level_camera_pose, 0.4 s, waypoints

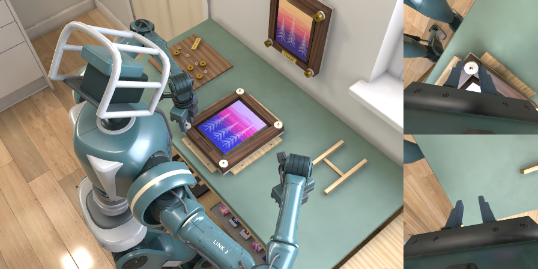R 171 1139 567, 0 100 1, 86 0 51, 33. L -139 1209 926, -1 100 0, 47 1 88, 36. Base. Camera 1261, -6 81 59, 100 7 0
R543785392500600501586500551033 L465802482499600500547501588036 B500500500

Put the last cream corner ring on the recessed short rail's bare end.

L465800482499600500546500589043
